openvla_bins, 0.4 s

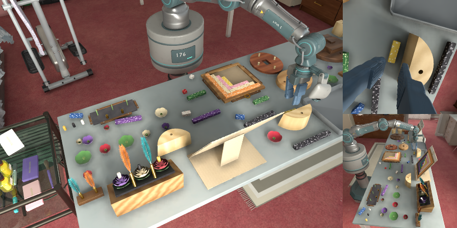R 516 -54 1073, 9 76 64, 34 58 -74, 27. Base. Camera 860, -5 -68 -73

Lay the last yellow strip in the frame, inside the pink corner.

129 142 143 128 128 128 77 128 128 128
